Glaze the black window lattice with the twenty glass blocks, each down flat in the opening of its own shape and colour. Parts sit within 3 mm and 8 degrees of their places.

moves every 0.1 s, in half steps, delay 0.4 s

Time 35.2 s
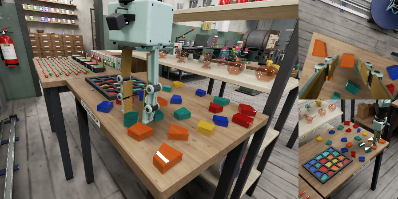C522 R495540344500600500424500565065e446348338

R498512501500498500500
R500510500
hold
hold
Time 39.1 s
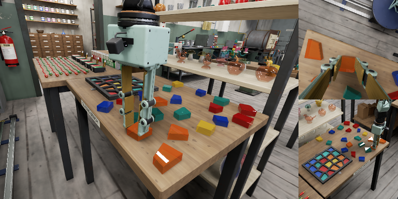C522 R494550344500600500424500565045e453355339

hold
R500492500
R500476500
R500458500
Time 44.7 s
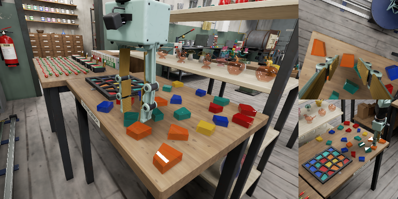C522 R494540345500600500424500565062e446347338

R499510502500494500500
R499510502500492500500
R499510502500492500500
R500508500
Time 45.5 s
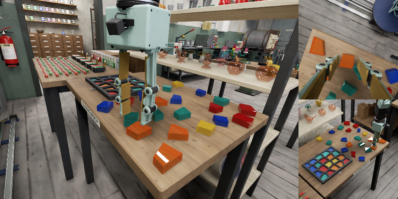C522 R493543345500600500420500560062e448349339

R500532500
R502536501
R500530500500500500497
R500520500
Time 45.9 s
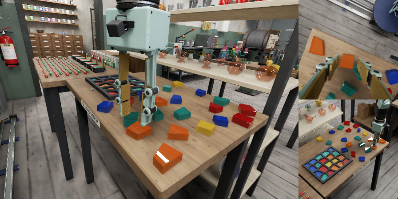C522 R493544345500600500419500559062e449350339

R500512500
hold
hold
hold
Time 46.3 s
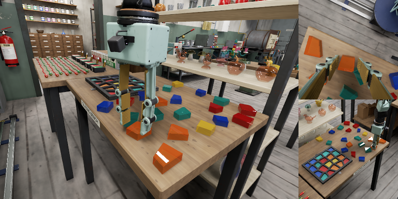C522 R494550345500600500419500559062e453355340

R500500500500500500486
hold
hold
R500504500
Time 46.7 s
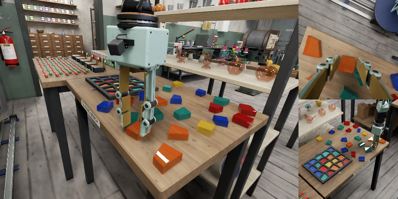C522 R493551345500600500419500559056e454355340

hold
R500504500500500500497
hold
hold
R500500500
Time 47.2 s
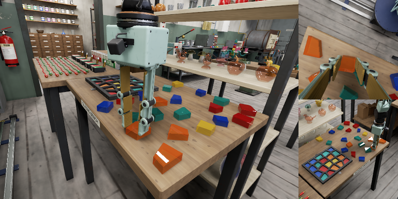C522 R493551345500600501419500559047e453355340

hold
hold
hold
R500502500500500500517
hold
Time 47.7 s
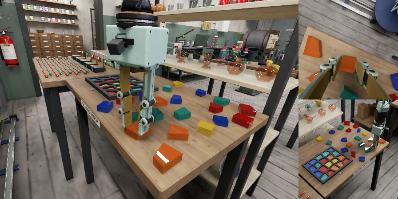C522 R493550345500600501419500559045e453355340

hold
hold
hold
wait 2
R500488500
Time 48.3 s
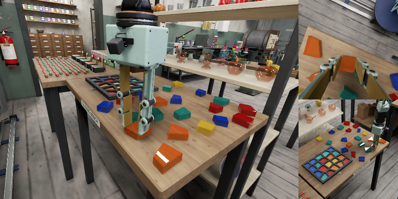C522 R493550345501600501419500559060e453355340

R500470500
R500454500
R500446500
R498460499
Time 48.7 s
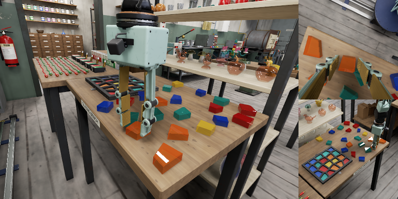C522 R493549345500600501419500559062e453354340

hold
hold
hold
R500502500
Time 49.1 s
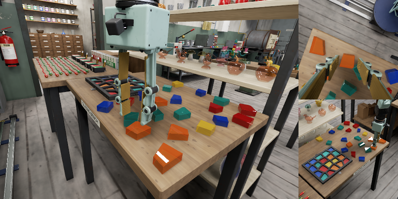C522 R493540345501600501419500559062e446347339

R500506500500498500500
R499508502
R498510501500498500500
R498510501
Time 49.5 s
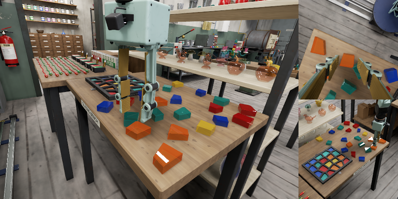C522 R493540345501600501419500559062e446347339

R500510500
hold
hold
hold
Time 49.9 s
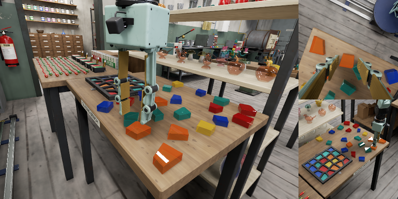C522 R493542345500600500419500558062e447349339

R500516500
R500532500
R500538500
R498530499500500500497
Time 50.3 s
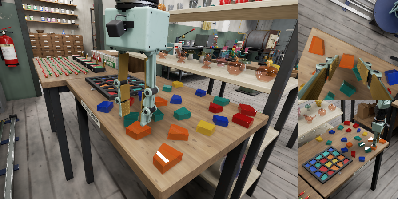C522 R493543345501600501419500558062e448349339

R500520500
R500510500
R500504500
hold
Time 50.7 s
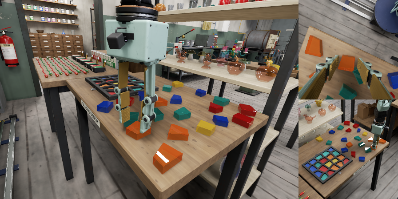C522 R493550345500600501419500558062e452354340

hold
R498500499500500500486
hold
hold
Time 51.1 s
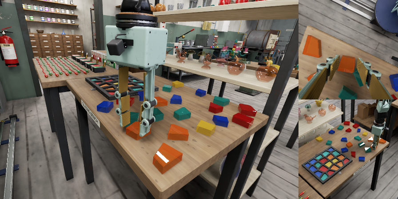C522 R493551345500600501419500558059e453355340

hold
hold
hold
R500500500
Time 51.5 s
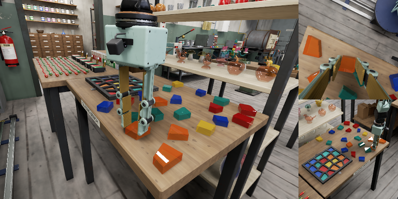C522 R493551345501600501419500558047e453355340

hold
hold
hold
R500500500
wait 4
R500500500500500500517
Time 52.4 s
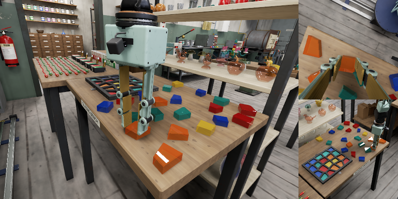C522 R493550345500600501419500558045e453355340

hold
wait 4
R500492500
R500476500
R499458502
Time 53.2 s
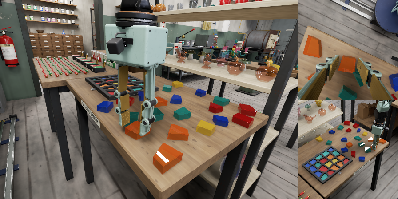C522 R493550345500600501419500558062e453355340

R499446502
R500456500
hold
hold
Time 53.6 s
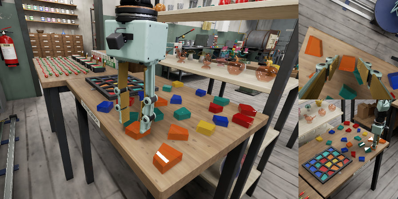C522 R493545345501600501419500558062e450351339

R500502500
hold
hold
R500504500500500500497
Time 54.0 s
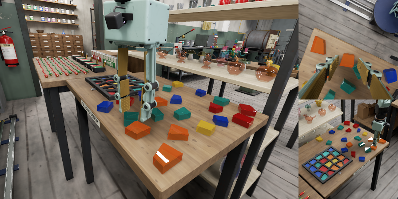C522 R493540345500600501419500558062e446347339

R499506502500498500497
R499508502
R498510501
R498510501
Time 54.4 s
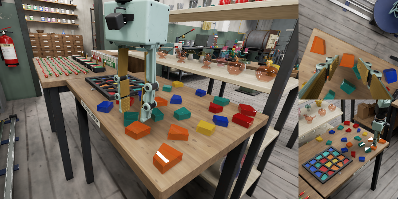C522 R493540345500600501419500558062e446347339

R499510502
R500506500
hold
hold
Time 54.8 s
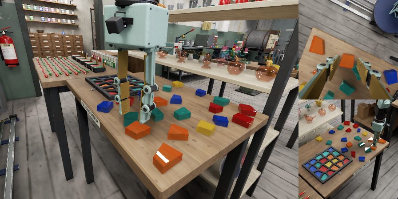C522 R493542346500600500418500557059e447349339

R500516500
R500532500
R501536498
R500528500
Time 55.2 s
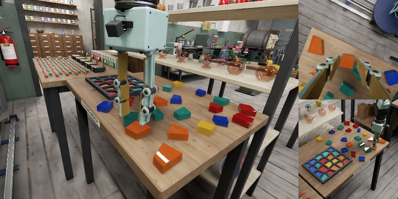C522 R493543346500600501418500557059e448349339

R500520500
R500512500
hold
R500502500
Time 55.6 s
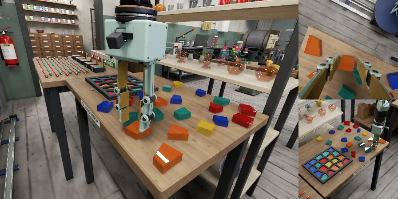C522 R493550346500600501418500557059e452354340

hold
R500500500500500500486
hold
R500500500
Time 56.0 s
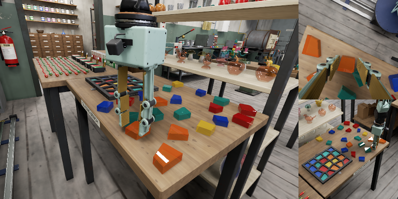C522 R493551346500600501418500557059e453355340

hold
hold
hold
R500500500
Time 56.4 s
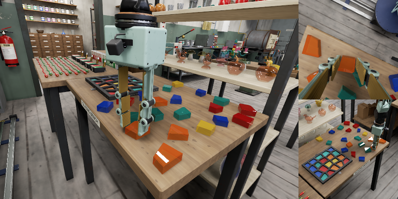C522 R493551345500600501418500557047e453355340

hold
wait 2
R500500500
hold
hold
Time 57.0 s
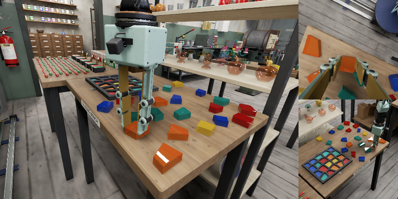C522 R493550345500600501418500557046e453355340

hold
hold
R500500500500500500515
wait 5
R500492500
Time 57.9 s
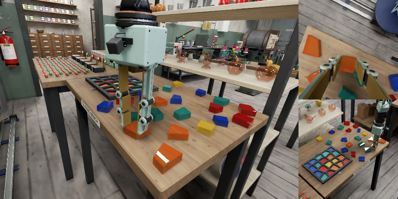C522 R493550345500600501418500557059e453355340

R500476500
R498458499
R500446500
R500456500
R500478500
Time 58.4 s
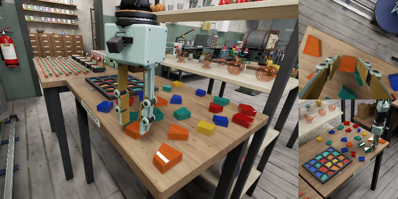C522 R493548345500600501418500557060e451353340

hold
hold
hold
R500504500500498500504
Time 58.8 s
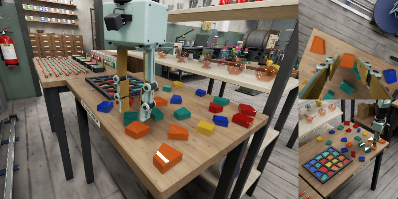C522 R492539345501600501418500557060e445347339

R499506502500494500500
R499508502500492500500
R500510500500490500500
R500512500500492500500
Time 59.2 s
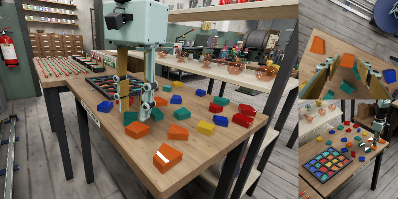C522 R492540345501600501418500557060e446347339

R500510500500496500500
hold
hold
R502500501
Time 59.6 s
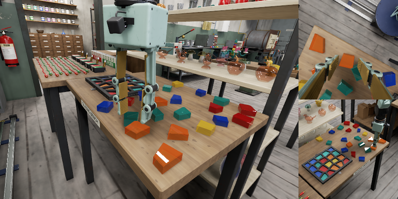C522 R492542346500600501414500551064e447349339

hold
hold
hold
R500516500
R500532500
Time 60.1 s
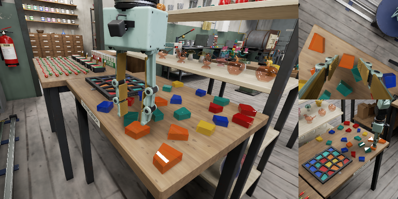C522 R493543346500600501414500551064e448349339

R500538500
R498530499500498500496
R500518500
R500510500
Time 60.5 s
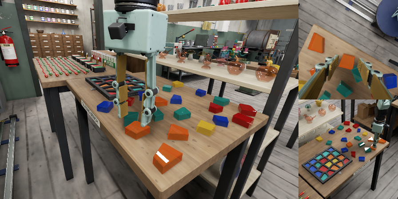C522 R493546346500600501414500551064e450352340

R500504500
hold
hold
R498500499500500500485
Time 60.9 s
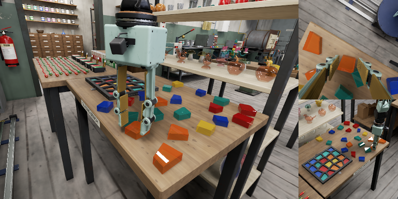C522 R493551346500600501414500550060e453355340

hold
hold
R500504500
hold
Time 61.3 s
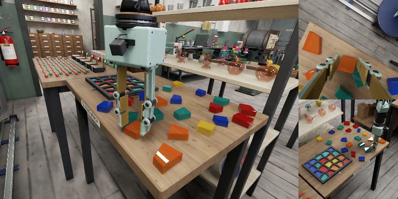C522 R493551346500600501414500550049e453355340

hold
R500500500
hold
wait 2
R500500500
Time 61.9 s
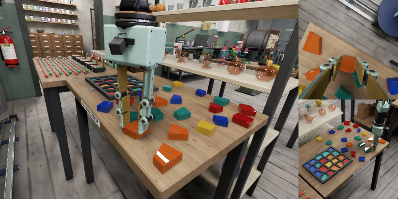C522 R493550346500600501414500550045e453355340

hold
hold
hold
R500500500500500500519
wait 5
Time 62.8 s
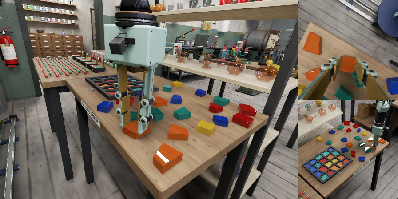C522 R493550346500600501414500550055e453355340

R500496500
R500482500
R500466500
R500452500
R500450500
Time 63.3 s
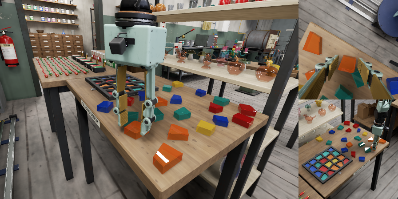C522 R493550346500600501414500550064e453354340

R500468500
hold
hold
hold
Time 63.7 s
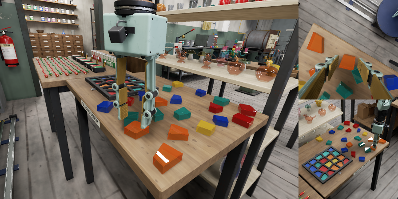C522 R493542346501600501414500550064e446348339

R500502500500502500496
R499506502500504500500
R498508501500504500500
R496510501500504500500
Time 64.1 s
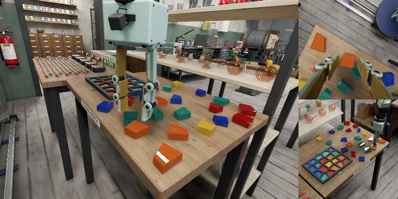C522 R493540346500600501414500550064e446347339

R496512501500504500500
R498510501
hold
hold
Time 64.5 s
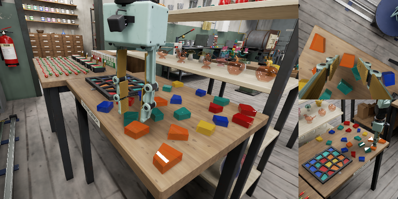C522 R492541346500600501415500553060e446348339

hold
R500516500500502500500
R500532500
R502538501
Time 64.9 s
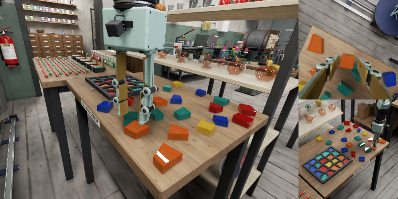C522 R492543346500600500416500554060e447349340

R500530500
R500520500
R500512500
hold
